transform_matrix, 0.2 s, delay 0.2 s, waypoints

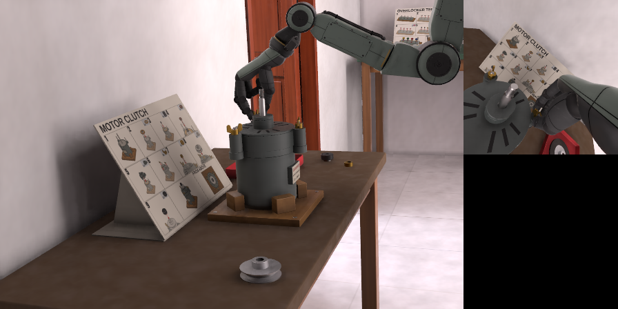R 541 267 230, 0 0 -100, 90 44 0, 8, tips 19 40 149, 31 66 150, 8 68 150, -14 51 68. Camera -480 1599 539, 62 -75 -24, -78 -63 -7
matrix: -0.438 0.899 0.003 0.541 0.899 0.438 0.000 0.267 -0.001 0.003 -1.000 0.230; gripper: 0.008; thumb: 0.019 0.040 0.149; index: 0.031 0.066 0.150; middle: 0.008 0.068 0.150; ring: -0.014 0.051 0.068

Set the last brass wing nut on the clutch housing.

matrix: -0.429 0.903 0.003 0.541 0.903 0.429 0.001 0.267 -0.001 0.003 -1.000 0.230; gripper: 0.020; thumb: 0.019 0.033 0.149; index: 0.031 0.075 0.150; middle: 0.008 0.075 0.150; ring: -0.014 0.050 0.070
